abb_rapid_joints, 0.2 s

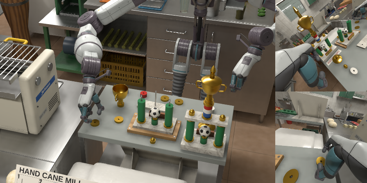R joints 46 54 -41 93 47 -52 54, 767 -361 34, 11 34 -93, 96 -29 1, 30, tips 24 23 134, 24 93 136, 8 54 93. L joints 71 72 -61 127 61 -65 38, 577 270 205, 0 0 -100, -95 33 0, 29, tips 24 -24 133, 24 -92 135, 9 -54 93. Torso joints 553. Base. Camera 2157 236 1273, -78 -22 -58, -27 96 0
T_ROB_R: MoveAbsJ [45.9,53.8,-40.9,93.2,46.7,-51.9,54.5], vmax, fine, tool0;
T_ROB_R: g_MoveTo 30.0;
T_ROB_R: Set_thumb [24.3,23.1,134.5];
T_ROB_R: Set_index [24.5,92.9,136.3];
T_ROB_R: Set_middle [8.3,54.1,93.2];
T_ROB_L: MoveAbsJ [70.5,71.9,-61.4,127.3,61.3,-64.8,37.6], vmax, fine, tool0;
T_ROB_L: g_MoveTo 29.3;
T_ROB_L: Set_thumb [24.2,-23.7,133.4];
T_ROB_L: Set_index [24.4,-92.4,134.9];
T_ROB_L: Set_middle [8.5,-54.5,92.6];
Set_torso [552.9];
Set_base [0.0,0.0,0.0];

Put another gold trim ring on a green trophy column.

T_ROB_R: MoveAbsJ [45.1,53.5,-42.0,91.9,45.8,-49.8,54.9], vmax, fine, tool0;
T_ROB_R: g_MoveTo 30.3;
T_ROB_R: Set_thumb [24.6,23.4,134.5];
T_ROB_R: Set_index [24.5,92.8,136.3];
T_ROB_R: Set_middle [8.0,54.1,92.8];
T_ROB_L: g_MoveTo 29.8;
T_ROB_L: Set_thumb [24.3,-23.0,133.9];
T_ROB_L: Set_index [24.3,-92.5,134.9];
T_ROB_L: Set_middle [8.6,-54.7,92.2];
Set_base [0.0,0.2,0.0];
